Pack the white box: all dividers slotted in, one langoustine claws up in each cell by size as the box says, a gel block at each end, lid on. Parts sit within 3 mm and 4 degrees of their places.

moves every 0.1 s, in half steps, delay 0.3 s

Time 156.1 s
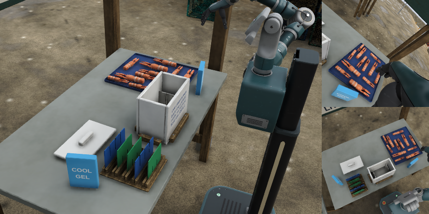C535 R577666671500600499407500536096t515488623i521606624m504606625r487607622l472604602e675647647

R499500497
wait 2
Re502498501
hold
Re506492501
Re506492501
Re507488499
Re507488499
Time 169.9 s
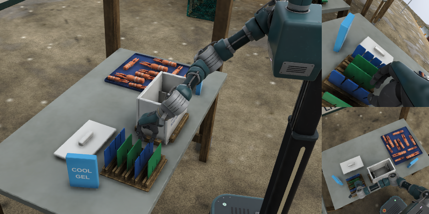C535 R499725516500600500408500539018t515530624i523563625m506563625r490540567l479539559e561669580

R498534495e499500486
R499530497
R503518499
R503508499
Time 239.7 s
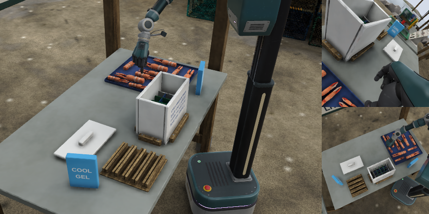C535 R491732659501600501476502403026t515518625i515576625m507543574r490540566l479539560e539632728

R503544499t500500499e507538488
R501518498t500505499i500492499m500500499r500500499l500500499e503516495
Rt500503499i500498499m499500500r499500500l501500500
Rt501507499i501495499m500500499r500500499l500500499
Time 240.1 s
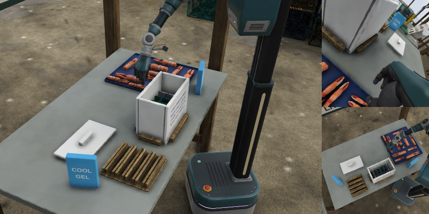C535 R492748660501600500472500404017t515524625i515569625m507543574r490540566l479539560e540643724

Rt500499501i500503501m500500501r500500501l500500501
hold
hold
Rt500499500
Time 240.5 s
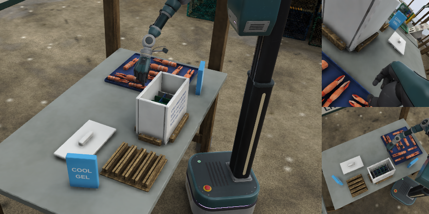C535 R492749660500600500472500404012t515528624i516566625m507543574r490540565l479539559e539644724

hold
R502498497
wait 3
R510502503
R517510510
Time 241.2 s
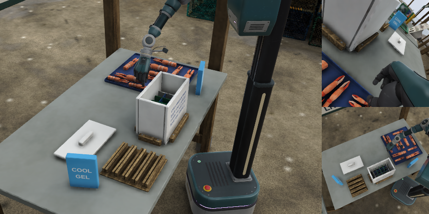C535 R492749660500600500472500404014t515526625i515568626m506543574r490540566l479539560e539644724

R530522519
R538532526499502502500
R535540524
R523542515
R510534503
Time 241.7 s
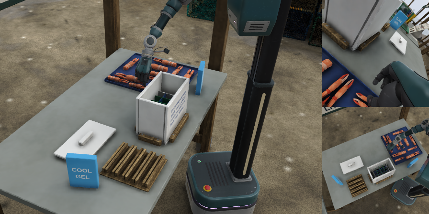C535 R496752662500600500472500404014t515526625i515568626m506543574r490540566l479539560e543646726

R505526498
R502514497
R503504499
hold
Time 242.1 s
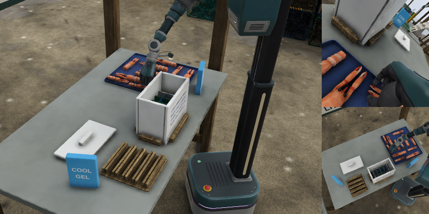C535 R500760665500600500471500404014t515526625i515568626m506543574r490540566l479539560e546652725

hold
hold
R503498499
Rt499499500
R501496498
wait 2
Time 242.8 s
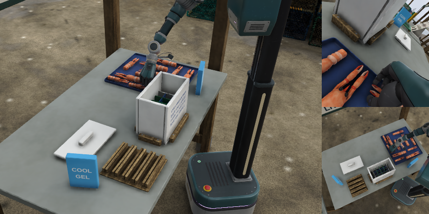C535 R500760665500600500471500404014t515526624i515568626m506543574r490540566l479539560e546652725

R504498497
Rt501500500
Rt501506500i500494500
hold
Rt500505500
Rt500503499i500496498m500500499r500500499l500500499
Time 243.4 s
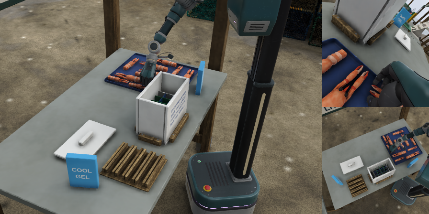C535 R500760665500600500471500404013t515526624i515567626m506543574r490540566l479539560e546652725

R501484498m500500498r500500498l500500497
R498460499503500504500m500500497r500500497e494464515
R490432501502500508500m500500497e489440524
R479414504503500511500
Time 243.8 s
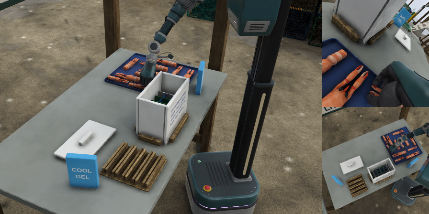C535 R500759665500600500471500404010t515528625i515564625m507543573r490540565l478539559e546651726

R465408510505500512500
R451410514504500514500
R448426515505500512500
R451448514503500511500i500498500m500500499r500501499l501501499
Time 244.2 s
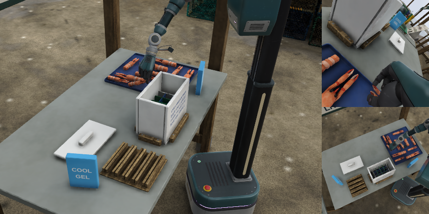C535 R495744667493600502471500404010t515528624i515564625m507543571r490540563l478539557e544638731

R456468512
R459482512501500503500
R468488508501500503500
R480492503e492500493
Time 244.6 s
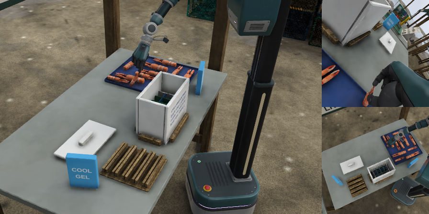C535 R484733670486599504471500404010t515528624i515564625m507543570r490541562l479540556e544632732

R485486503499500497500
R476474505498500492500
R463462509495500481500
R450450511490500469500
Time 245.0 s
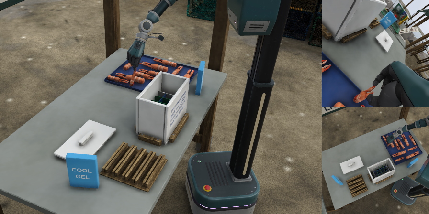C535 R478730672487599504471500404010t515528624i515564625m507543570r490541562l479540556e543632731

R456430505488500459500
R475406491486500455500
R510400474488502464500e478464490
R544418458
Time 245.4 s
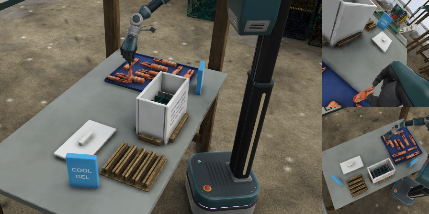C535 R470722674505600498471500404010t515528624i515564625m507543570r490541562l479540556e537632727

R571436446499502493500
R583440437501504498500
R584436432
R585436430500504500500e528460527
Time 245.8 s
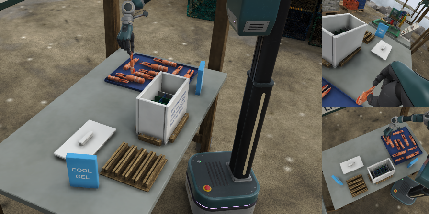C535 R477705666521597493469500405010t515528624i515564625m507543570r490541562l479540556e537625729

R585436430500504500500
R586436431500504500500
R586438431501504498500
R586438431501504498500
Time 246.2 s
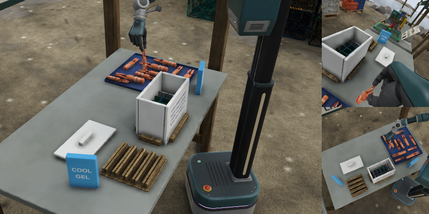C535 R495690651520598492466500406010t515528624i515564625m507543570r490541562l479540556e543617734

R586440429e498468499
R588446428498504499500
R589456423498504499500
R590468422501506498500
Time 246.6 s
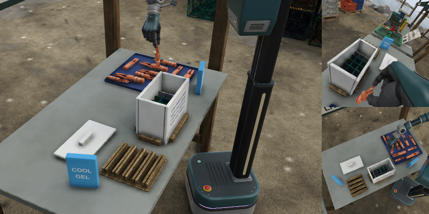C535 R510679639520598492464500407010t515528624i515564625m507543570r490541562l479540556e545611736

R581480417
R568494412501504498500e435488436
R546504409498504499500
R526508409
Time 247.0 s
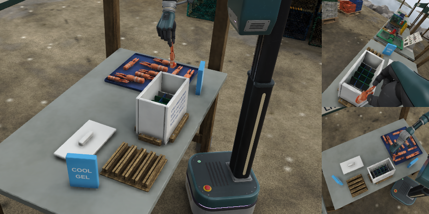C535 R529672622520598492462500408010t515528624i515564625m507543570r490541562l479540556e538606730

R508510420
R497512436
R490508456
R492504473
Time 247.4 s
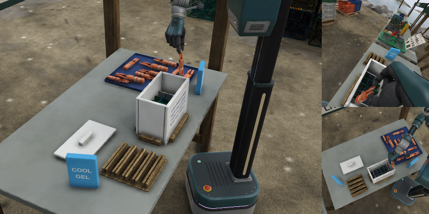C535 R533674605521597491460500408010t515528624i515564625m507543570r490541562l479540556e524607713

R498502487
R501500494
hold
hold
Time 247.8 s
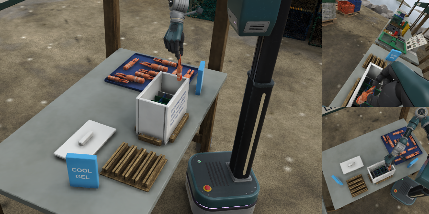C535 R531675600521597491460500408010t515528624i515564625m507543570r490541562l479540556e520609707

hold
hold
hold
R503502499
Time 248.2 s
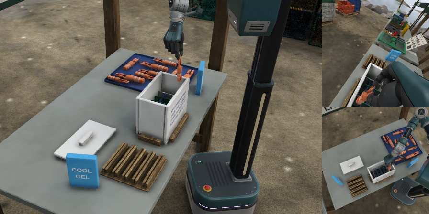C535 R531675600521597491460500408010t515528624i515564625m507543570r490541562l479540556e520609707

hold
hold
hold
hold
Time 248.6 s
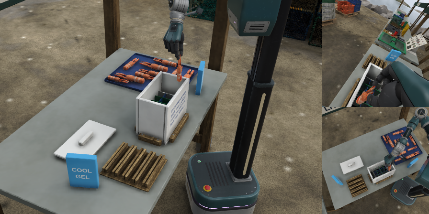C535 R531675600521597491460500408010t515528624i515564625m507543570r490541562l479540556e520609707

hold
hold
hold
hold
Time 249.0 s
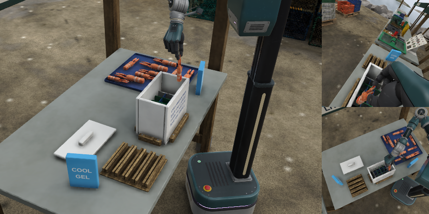C535 R531675600521597491460500408010t515528624i515564625m507543570r490541562l479540556e520609707

hold
R504500497
R504502497501500503500
R505508496502500505500
R506514494502500505500
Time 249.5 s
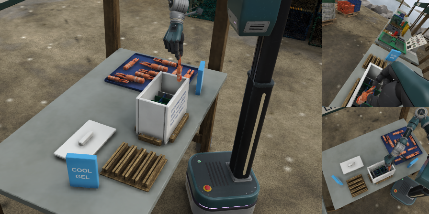C535 R531675600521597491460500408010t515528624i515564625m507543570r490541562l479540556e520609707

R506522494503500506500
R505532496502502508500
R505544496502502508500
R505552496501500507500e498540492
